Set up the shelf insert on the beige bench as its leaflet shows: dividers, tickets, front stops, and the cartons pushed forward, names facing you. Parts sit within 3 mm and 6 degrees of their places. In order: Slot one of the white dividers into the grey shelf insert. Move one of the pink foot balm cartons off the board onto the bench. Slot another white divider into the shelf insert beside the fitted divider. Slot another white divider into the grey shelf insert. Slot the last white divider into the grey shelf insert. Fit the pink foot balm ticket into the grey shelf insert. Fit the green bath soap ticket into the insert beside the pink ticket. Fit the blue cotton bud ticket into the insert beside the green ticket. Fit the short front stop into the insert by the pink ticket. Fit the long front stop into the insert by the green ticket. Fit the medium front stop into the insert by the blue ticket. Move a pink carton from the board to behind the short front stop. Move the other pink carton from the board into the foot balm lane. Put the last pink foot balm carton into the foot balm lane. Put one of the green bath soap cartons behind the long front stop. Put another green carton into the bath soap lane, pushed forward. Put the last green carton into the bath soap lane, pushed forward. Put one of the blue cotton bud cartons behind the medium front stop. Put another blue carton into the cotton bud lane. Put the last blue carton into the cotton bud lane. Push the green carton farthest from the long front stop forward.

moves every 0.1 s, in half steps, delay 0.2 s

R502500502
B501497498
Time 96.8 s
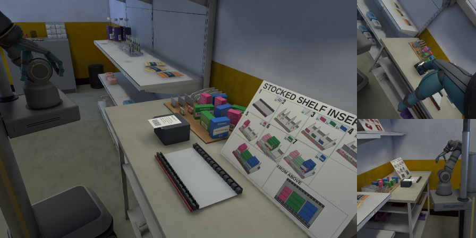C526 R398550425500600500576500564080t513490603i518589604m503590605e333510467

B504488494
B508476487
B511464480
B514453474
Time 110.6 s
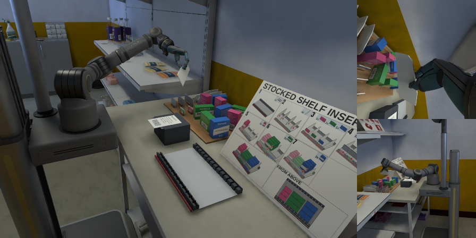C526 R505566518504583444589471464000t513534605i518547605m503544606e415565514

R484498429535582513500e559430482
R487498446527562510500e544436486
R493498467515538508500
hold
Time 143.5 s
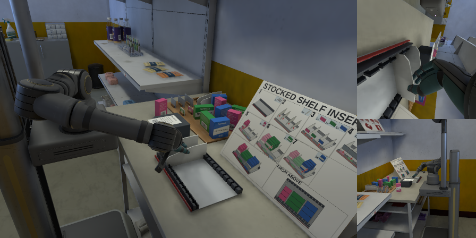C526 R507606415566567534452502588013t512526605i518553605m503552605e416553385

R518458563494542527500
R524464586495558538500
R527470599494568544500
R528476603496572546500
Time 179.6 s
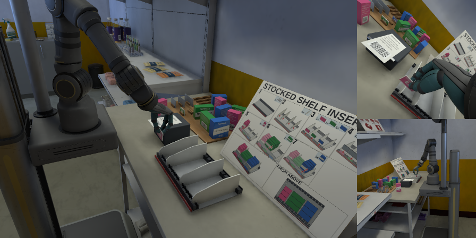C526 R487598420496600503590502543000t513532604i518544605m504545605e421501443

R499544478
hold
hold
hold
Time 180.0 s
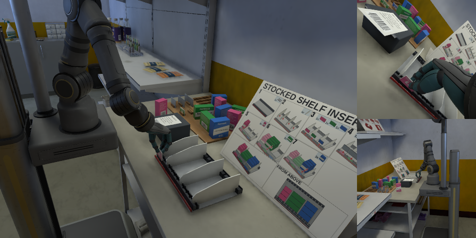C526 R487608414500600500590500543000t513532604i518544605m504545605e431503440

R502500500
hold
R502504500498498498500
R504508501498494498500
R504514503498492498500
R504514503498494498500
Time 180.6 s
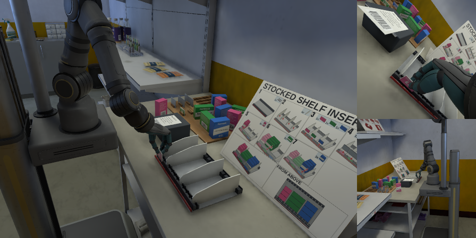C526 R487609414501600499590500544000t513532604i518544605m504545605e431504440

R504514503
R504512503
R506510503
R506510501
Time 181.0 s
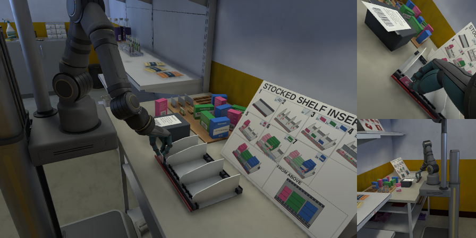C526 R487611414501600499589499546000t513532604i518544605m504545605e433504439

R504512501
R502514500
R500516500
R500512500
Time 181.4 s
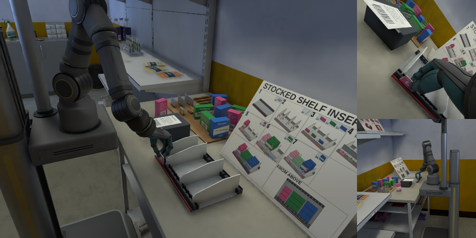C526 R488612414502600499589499546000t513532604i518544605m504545605e435505439

R500508500
hold
hold
hold
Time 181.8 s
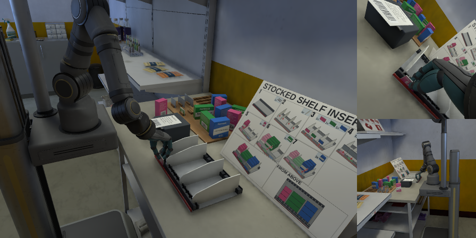C526 R488614414502600499589499546000t513532604i518544605m504545605e436506438

hold
hold
R502500502
hold
hold
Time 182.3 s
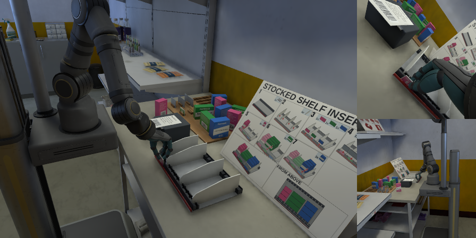C526 R488614414502600499589499546000t513532604i518544605m504545605e436506438

Rt500502500i500499500
Rt500501500i500499500m500501500
R502500502t500499500i500501500
Rt500498500i500502500m500502500
Rt500497500i500503500m500503500
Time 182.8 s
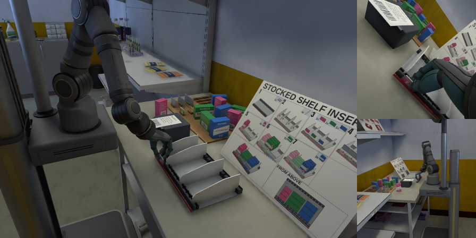C526 R488614414502600499589499546001t513532605i518545606m504545605e436506438

R502500500t500497500i500503500m500504500
Rt500495500i500506500m500506500
Rt500497500
hold
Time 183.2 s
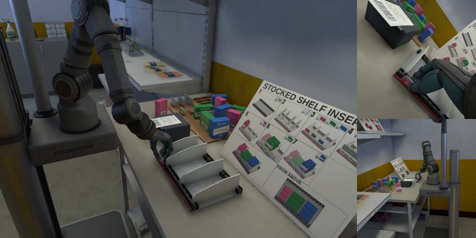C526 R488614414502600499589499546007t513529605i518548606m504549605e436506438

hold
R500492500
R500478500
R505458509
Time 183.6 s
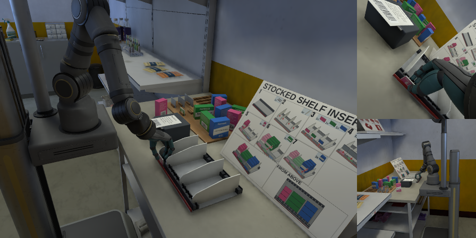C526 R488614414502600499589499546013t513526605i518552606m504553605e436506438

R515436524
R531424551
R549422585
R563432616500502502500
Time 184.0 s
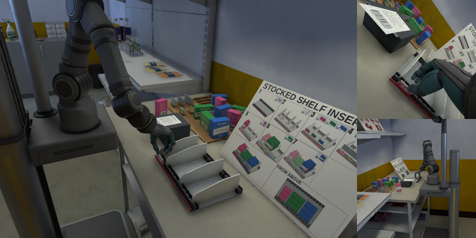C526 R490606417502600499589499546013t513526605i518552606m504553605e429503441

R570446639
R570462651
R565472660502502500500
R558482665
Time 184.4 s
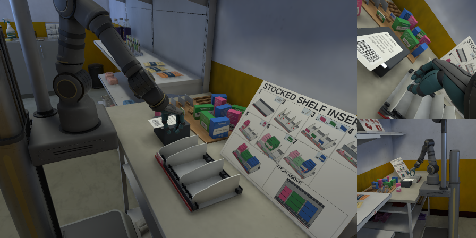C526 R501596439500600498589501545013t513526605i518552606m504553605e421500446

R547488668
R539496671502502498500
R528500674
R518508676502502500500
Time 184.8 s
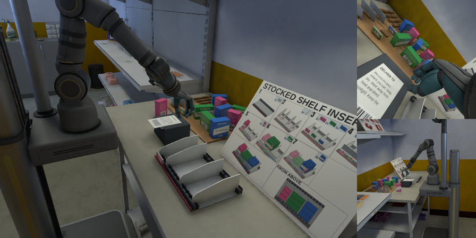C526 R507595461500600499590501544013t513526605i518552606m504553605e423501450

R510514677502502500500
R500522674
R493530669
R489542652502502498500
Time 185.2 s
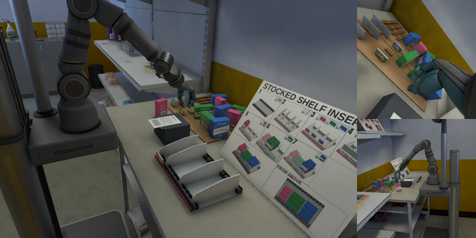C526 R510598491499600499590501544013t513526605i518552606m504553605e428502457

R486554627
R489554591
R493538552
R497518524
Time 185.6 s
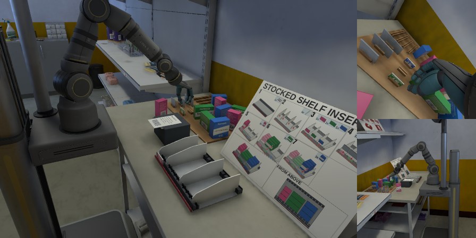C526 R508604509500600499590500543013t513526605i518552606m504553605e431507471

hold
hold
hold
hold
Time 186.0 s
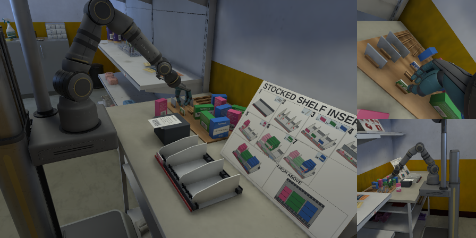C526 R507607512500600500590500543013t513526605i518552606m504553605e432508473

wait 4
R501512496
R499526494
R499538494
R501538496502502502500t500504500i500496500m500497500
R500530498t500506500i500494500m500495500
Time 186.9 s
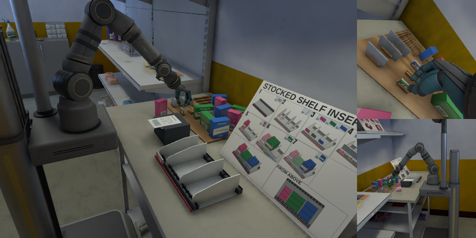C526 R507609512500600500590500543013t513526605i518552606m504553605e433509473

R502520498t500506500i500494500
R500512498500500500500t500506500i500493500m500495500
R500506498t500505500i500494500m500495500
Rt500505500m500495500
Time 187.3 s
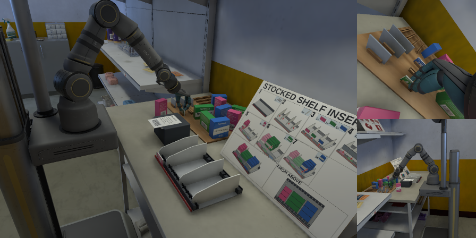C526 R507613512500600500591500542002t513532605i518547606m504548605e436510473

Rt500502499m499500500
Rt500506498i499494498m500499499
hold
hold
hold
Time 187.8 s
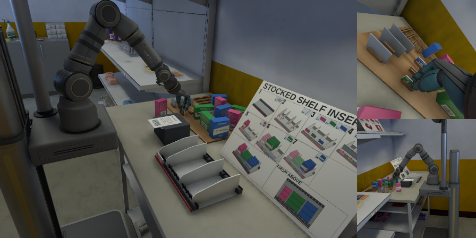C526 R507614512500600500591500542000t513533605i518545606m504546605e437510473

R500498498
R500492498
R500484498
R500474500
R500464498
R500446484
R497430463
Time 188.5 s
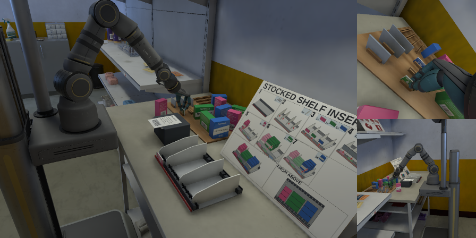C526 R507612512500600500591500542000t513533605i518545606m504546605e434509473

R494420428
R490420396
R488430367
R487442349
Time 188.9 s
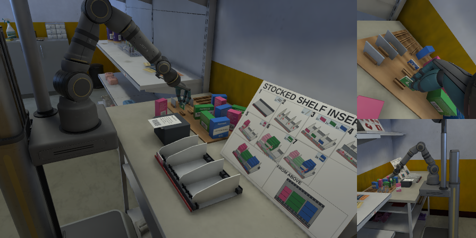C526 R507601506500600500591500542000t512533605i518545606m504546606e428504465

R484452340
R482462336
R483470334
R485478332
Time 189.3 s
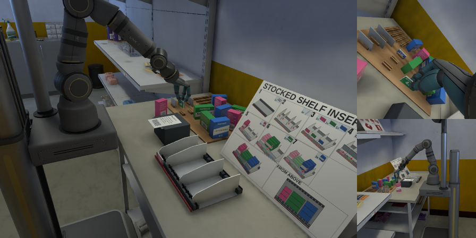C526 R504591480500600500591500542000t512533605i518545606m504546606e419500451

R485484332
R485490332500500500500
R483496332
R485502332
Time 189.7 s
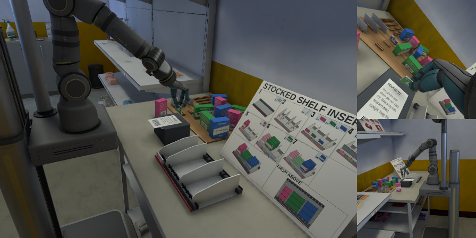C526 R502588458500600500591500543000t512533605i518545606m504546606e413500445

R485510332
R485518332
R485526334e605520517
R484538338
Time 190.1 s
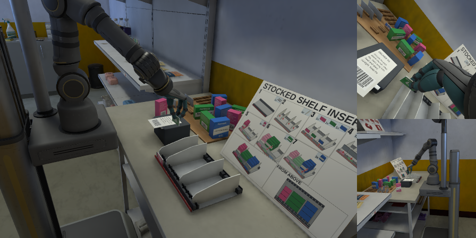C526 R499589432500600501591500543000t512533605i518545606m504546606e418500445

R487554349
R487572363
R490586394
R492592426t502506498m500498499
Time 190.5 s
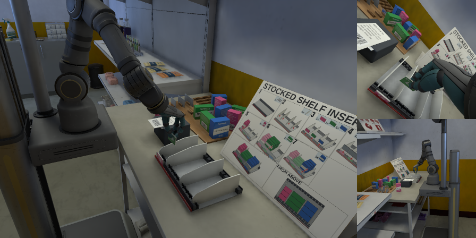C526 R497595408500600501590500543000t512533605i518545606m504546606e438506445

R495570461
R498542484
hold
hold
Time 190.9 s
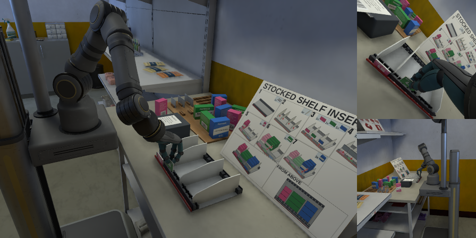C526 R495607396500600501590500543000t513533605i518545606m504546605e450514439

hold
R500500500
R500500500500500498500
R500502500503506494500
R500506500505510493500
